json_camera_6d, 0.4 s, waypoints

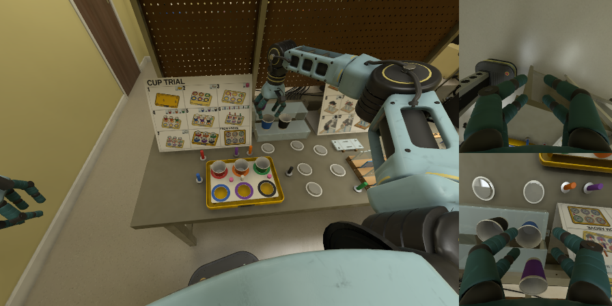R 159 -170 661, -1 61 79, -98 14 -12, 52, tips 19 -34 131, 19 34 131, -19 34 131, -19 -34 131. L -510 143 401, 0 61 79, -47 -70 54, 24, tips 19 20 131, 19 -20 131, -19 -20 131, -19 20 131. Base. Head -18 52. Camera 566, 0 -61 -79
{"right": {"position": [0.159, -0.170, 0.661], "rotation": [0.189, 0.780, -0.597, -0.982, 0.144, -0.123], "gripper": 0.052, "thumb": [0.019, -0.034, 0.131], "index": [0.019, 0.034, 0.131], "middle": [-0.019, 0.034, 0.131], "ring": [-0.019, -0.034, 0.131]}, "left": {"position": [-0.510, 0.143, 0.401], "rotation": [-0.882, 0.371, -0.290, -0.471, -0.699, 0.538], "gripper": 0.024, "thumb": [0.019, 0.020, 0.131], "index": [0.019, -0.020, 0.131], "middle": [-0.019, -0.020, 0.131], "ring": [-0.019, 0.020, 0.131]}, "base": [0.000, 0.000, 0.000], "head": [-0.316, 0.909]}

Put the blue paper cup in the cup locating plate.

{"right": {"position": [0.171, -0.182, 0.666], "rotation": [0.162, 0.782, -0.602, -0.987, 0.129, -0.099], "gripper": 0.053, "thumb": [0.019, -0.034, 0.131], "index": [0.019, 0.034, 0.131], "middle": [-0.019, 0.034, 0.131], "ring": [-0.019, -0.034, 0.131]}, "left": {"position": [-0.510, 0.144, 0.401], "rotation": [-0.882, 0.371, -0.290, -0.471, -0.699, 0.537], "gripper": 0.024, "thumb": [0.019, 0.020, 0.131], "index": [0.019, -0.020, 0.131], "middle": [-0.019, -0.020, 0.131], "ring": [-0.019, 0.020, 0.131]}, "base": [0.000, 0.000, 0.000], "head": [-0.315, 0.909]}
